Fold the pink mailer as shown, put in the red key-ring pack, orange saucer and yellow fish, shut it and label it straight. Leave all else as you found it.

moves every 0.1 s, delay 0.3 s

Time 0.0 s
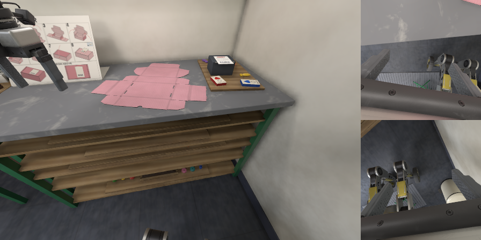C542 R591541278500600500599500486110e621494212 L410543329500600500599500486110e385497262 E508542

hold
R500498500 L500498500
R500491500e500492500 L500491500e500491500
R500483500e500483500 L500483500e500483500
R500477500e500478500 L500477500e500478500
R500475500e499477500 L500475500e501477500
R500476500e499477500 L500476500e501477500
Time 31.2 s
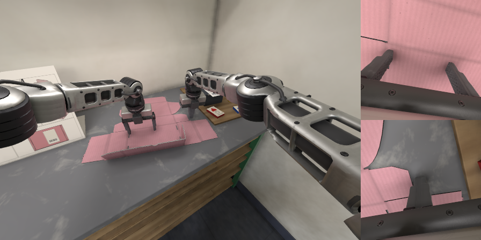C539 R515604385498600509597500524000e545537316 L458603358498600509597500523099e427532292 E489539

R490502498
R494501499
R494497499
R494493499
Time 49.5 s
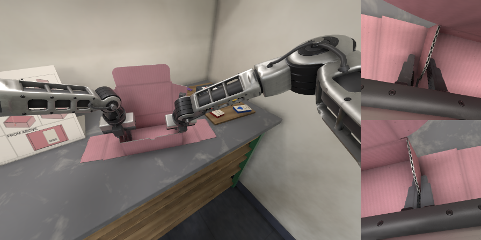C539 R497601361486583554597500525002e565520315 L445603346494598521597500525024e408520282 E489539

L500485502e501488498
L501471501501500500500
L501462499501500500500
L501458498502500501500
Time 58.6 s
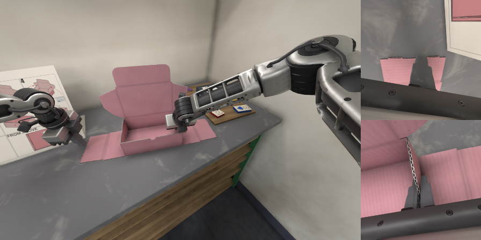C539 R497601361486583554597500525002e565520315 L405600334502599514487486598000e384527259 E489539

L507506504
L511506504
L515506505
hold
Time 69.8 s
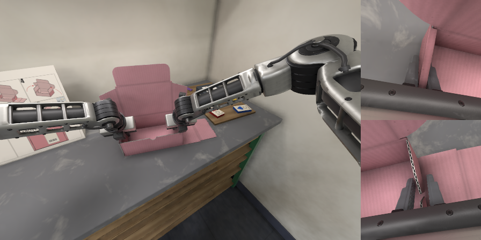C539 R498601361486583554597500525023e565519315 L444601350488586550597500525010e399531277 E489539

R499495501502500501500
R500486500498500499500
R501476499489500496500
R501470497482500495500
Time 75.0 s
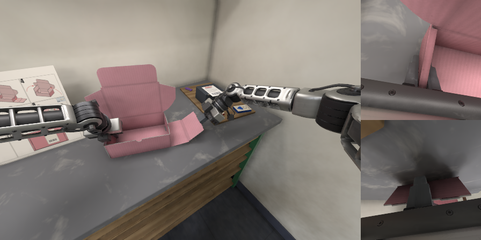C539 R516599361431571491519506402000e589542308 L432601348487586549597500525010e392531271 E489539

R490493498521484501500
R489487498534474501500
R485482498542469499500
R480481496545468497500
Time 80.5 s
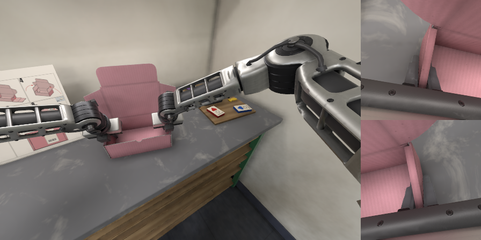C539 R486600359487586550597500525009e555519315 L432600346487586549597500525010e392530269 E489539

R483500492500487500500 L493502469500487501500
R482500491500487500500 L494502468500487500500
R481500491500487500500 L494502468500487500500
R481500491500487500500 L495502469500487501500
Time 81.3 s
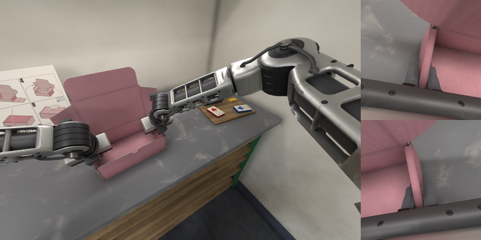C539 R472600353471586542581500558009e551521315 L427600322471586542582499557010e385531261 E489539

R479500488501487501500 L498502470500487501500
R479501487500487501500 L499502470500487501500
R481500488500489501500 L499502474500488501500
R485500490500492500500 L500502480500491501500
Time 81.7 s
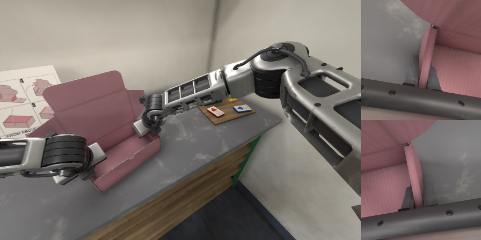C539 R463600348462586535567500574009e548522315 L426600308463586535567499574010e384532259 E489539

R491500494500495500513 L500502487500495501512
R496500498500498501500
L500501499500499501500
hold
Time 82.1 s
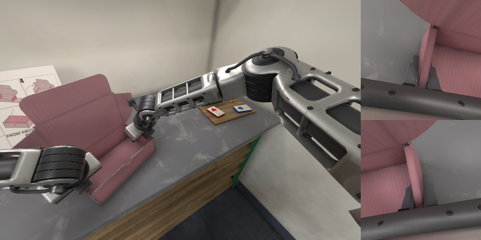C539 R455600343457586528554500584009e544524315 L425600297457586528554500584010e383533259 E489539

R503490498 L502491498
R508471496e510477498 L507472495
R511456494e516468496 L511456494
R512452493e518471495 L512452493e504467504
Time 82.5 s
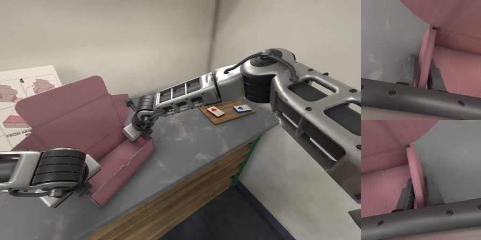C539 R454600342456586527552500585022e544525315 L425600296456586527552500585022e384534259 E489539

R521459490499500498522 L512452498497500496522e504462498
R538471486498500496500 L513452507493500489500e501469491
R550481482497500495500 L515453514490500483500e498480489
R553484481496500494500 L517455517489500482500e501485496
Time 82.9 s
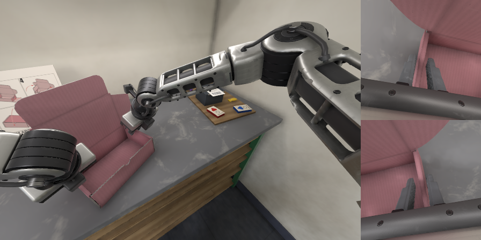C539 R458584340456585527552500585022e550513313 L429584293456586527552500585022e385525260 E489539

R553484481496500494500 L513466514491500486500e503491501
R553485481496500494500 L507484507e502496502
R552487481496500494500 L502497501499500498500e501499500
R550487482496499494500
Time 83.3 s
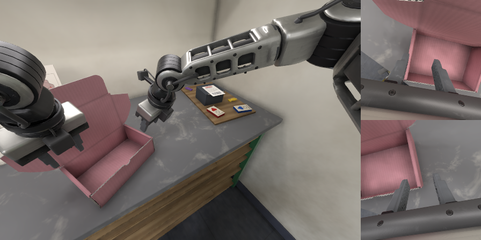C539 R477573333462589524553500585044e567505309 L435564298475596515552500585044e385514257 E489539

R549489483496500494500
R548490484497500495500
R547491484497500495500
R547491484496500494500e534505475
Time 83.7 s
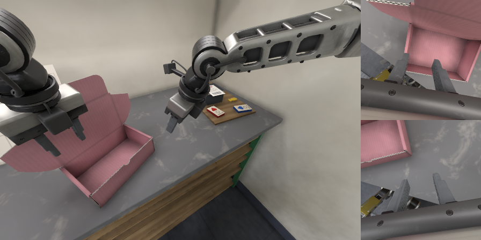C539 R499566325469593519552500585044e586501302 L437559300482598512552500585044e386513257 E489539

R546492484496500494500e533507473
R546492484497500495500e532512472
R536494487497500496500
R518497494
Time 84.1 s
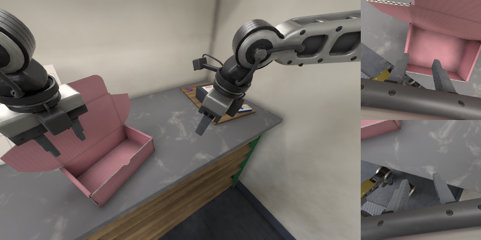C539 R520562318476596515552500585044e603504291 L437560300482598512552500585044e385513257 E489539

hold
hold
L500500500
R501501500
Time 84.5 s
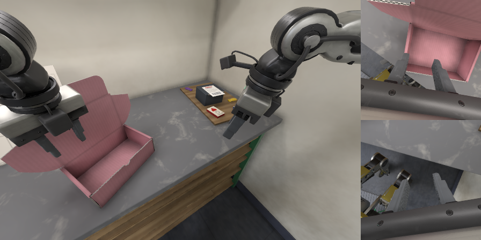C539 R534559313480597512552500585044e613508282 L437560300481598512552500585044e385513257 E489539

hold
L500499499
hold
hold
hold
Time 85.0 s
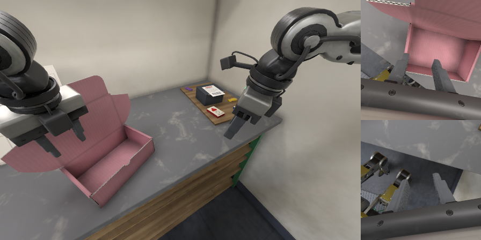C539 R534560313481597512552500585044e613508282 L437560300481598512552500585044e385513257 E489539

B500500501
B500500505
B500500511
B500500517
B500500523
R499500500 B500500528
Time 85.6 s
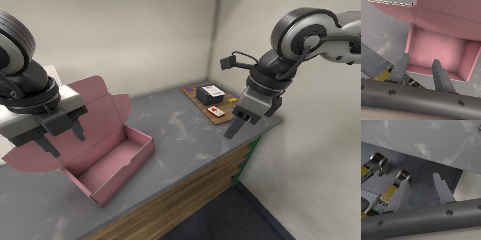C539 R534560313481597511552500585044e613508282 L437560299481598512552500585044e385513257 E489539

L499500500 B500500533
B500500539
B500500544
L500500499 B500500549
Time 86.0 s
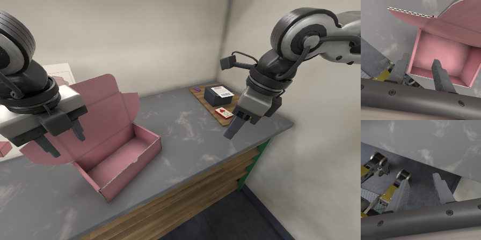C539 R534560313481597511552500585044e613508283 L437560299481598512552500585044e385513257 E489539

B500500554
B500500558
B500500562
B500500566
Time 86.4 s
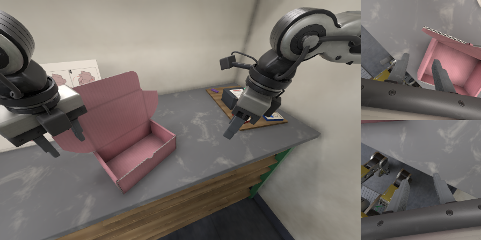C539 R534560313481597511552500585044e613508283 L437560299481598512552500585044e385513256 E489539

R499500500 B500500570
L499500500 B500500573
B500500576
B500500579
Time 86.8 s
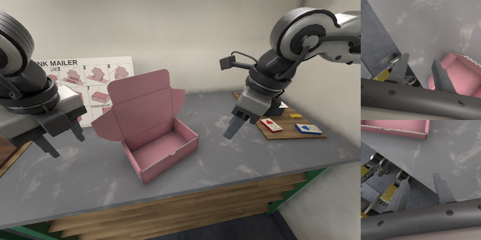C539 R534560313481597511552500585044e613508283 L437560299481598512552500585044e385513256 E489539

B500500581
B500500583
B500500584
B500500585
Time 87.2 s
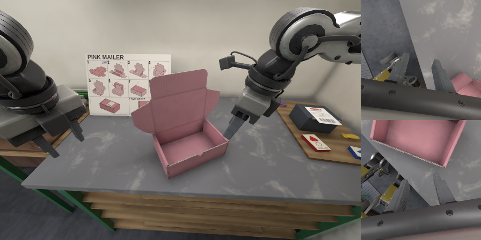C539 R534560313481597511552500585044e610508286 L437560299482598512552500585044e384513253 E489539

B500500586
B500500587
B500500587
B500500586
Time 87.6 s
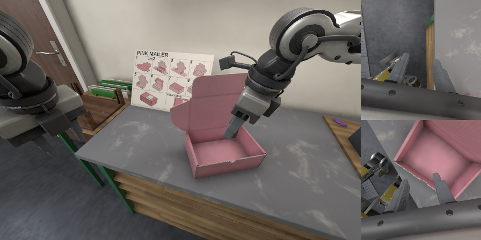C539 R534560313481597511552500585044e610508286 L437560299482598512552500585044e384513252 E489539

B500500585
B500500583
B500500582
B500500580
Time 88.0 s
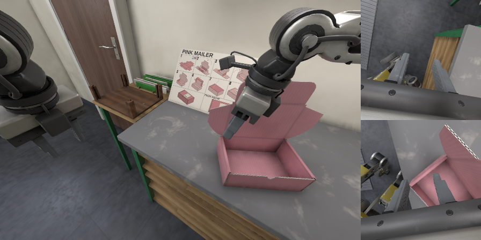C539 R534560313481597511552500585044e610508286 L437560299482598512552500585044e384513252 E489539

B500500578
B500500575
B500500572
B500500568
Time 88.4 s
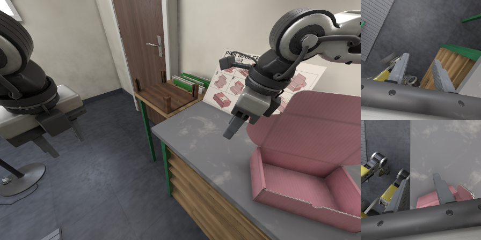C539 R534560313481597511552500585044e612508283 L437560299482598512552500585044e385513256 E489539

B500500564
B500500561
B500500557
B500500552
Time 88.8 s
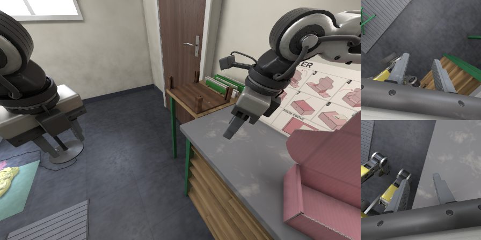C539 R534560313481597511552500585044e612508283 L437560299482598512552500585044e385513256 E489539

R501500500 L501500500 B500500547
B500500542
B500500537
B500500531
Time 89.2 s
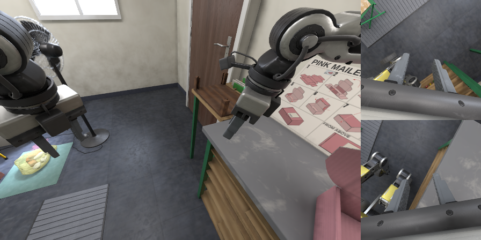C539 R534560313481597511552500585044e612508283 L437560299482598512552500585044e385513256 E489539

B500500526
B500500520
B500500514
R501500500 L501500501 B500500509
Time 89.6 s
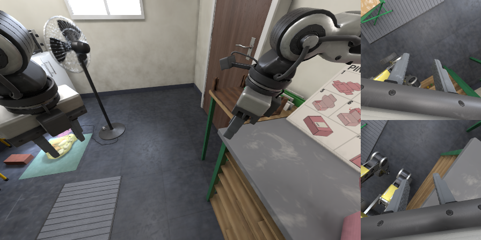C539 R534560313481597511552500585044e613508283 L437560299482598512552500585044e385513256 E489539

B499500504
B492500500
B480500499
L500499498 B466500500
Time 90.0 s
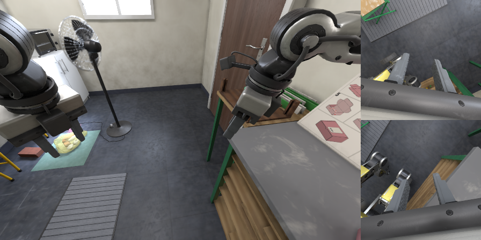C539 R534560313481597511552500585044e613508283 L437560299482598512552500585044e385513257 E489539

B455500501
B446500500
B440500500
B437500500
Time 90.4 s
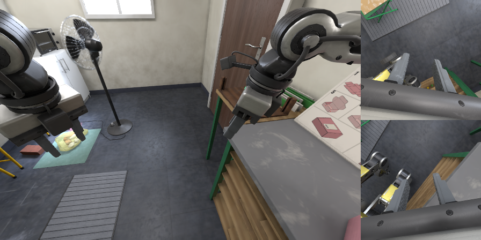C539 R534560313481597511552500585044e613508282 L437560299482598511552500585044e385513256 E489539

B438500501
B442500500
B449500500
B458500500
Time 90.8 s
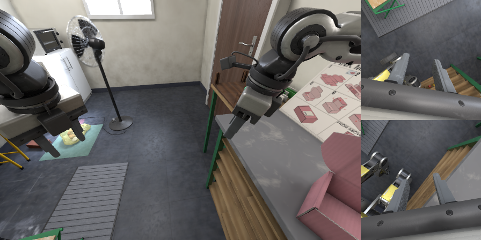C539 R534560313481597511552500585044e613508279 L437560299481598512552500585044e386513253 E489539

B469500500
B482500500
B495500499
B501500494
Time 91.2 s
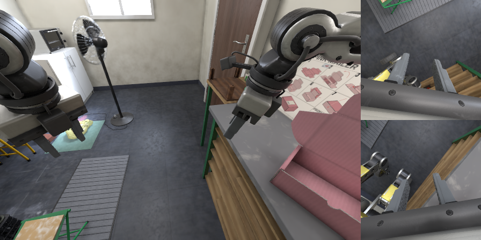C539 R534560313481597512552500585044e613508281 L437560299481598512552500585044e386513255 E489539

B501500485
B500500475
R501499499 B500500466
L501500501 B500500458
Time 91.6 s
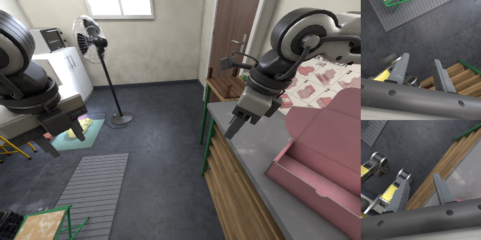C539 R534560313481597512552500585044e613508282 L437560299481598512552500585044e385513256 E489539

B499500451
B499500444
B500500437
B500500431
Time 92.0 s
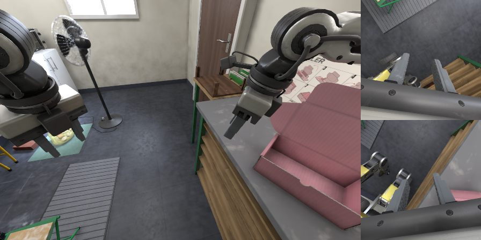C539 R534560313481597511552500585044e614508280 L437560299482598512552500585044e386513259 E489539

R501501500 B500500427
R501500499 L501500500 B500500423
B500500420
B500500419
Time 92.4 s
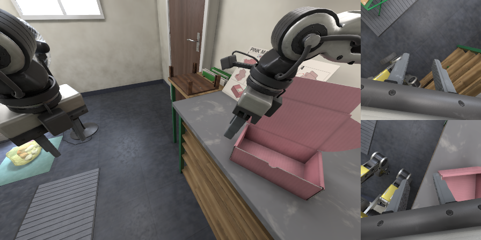C539 R534560313481597512552500585044e615508279 L437560300481598512552500585044e387513260 E489539

B500500418
B500500418
B500500419
B500500422
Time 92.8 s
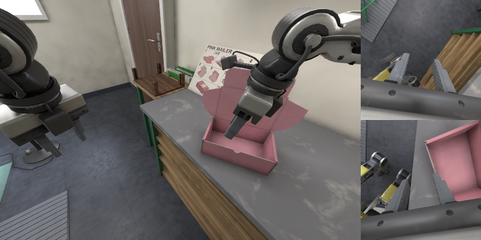C539 R534560313481597511552500585044e613509282 L438560300481598512552500585044e386513257 E489539

B500500426
B500500430
B500500435
B500500441
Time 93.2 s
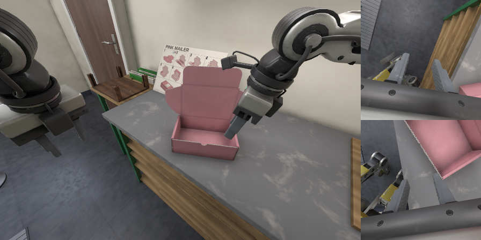C539 R534560313481597512552500585044e615509279 L438560300481598512552500585044e387513260 E489539

L499500500 B500500447
B500500455
B500500463
R499500500 B500500472
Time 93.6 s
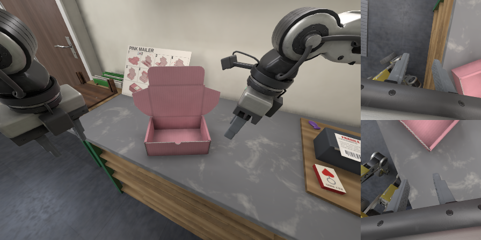C539 R534560313481597512552500585044e613509282 L438560300481598512552500585044e386513257 E489539

B500500481
L499500499 B500500490
R499500501
hold
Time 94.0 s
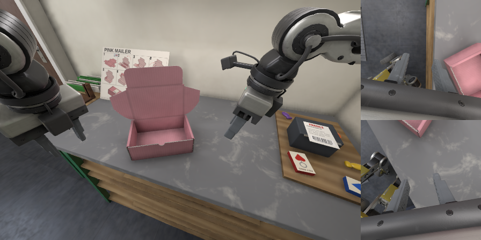C539 R534560313481597512552500585044e613509282 L437560300481598512552500585044e386513257 E489539

hold
hold
R525507502497513499528
R549513503494526498500
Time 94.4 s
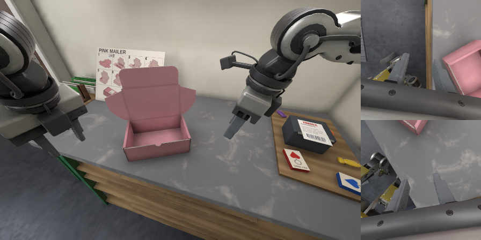C539 R534560313481597511552500585044e613508283 L437560299481598512552500585044e385513257 E489539

R559516503493530499500
R558516503493530498500
R556517503493530497500
R554518503494529497500
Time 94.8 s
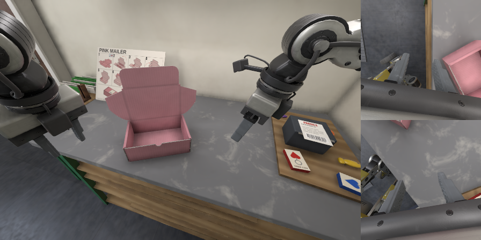C539 R544562314484598511567503574072e618514277 L437560299482598512552500585044e385513257 E489539

R552519503495528497500
R551519503495527497500
R549519503496527496500
R547519503496526496500
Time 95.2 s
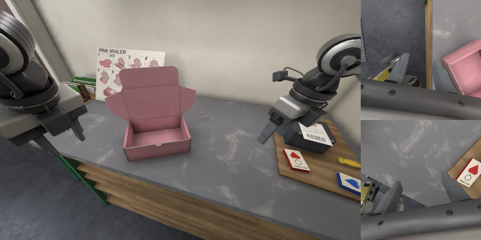C539 R568570315490599507592507539072e626528264 L437560299482598512552500585044e385513257 E489539

R547519503497526496500
R544518502497524496500
R527511501498515498500
R509503500
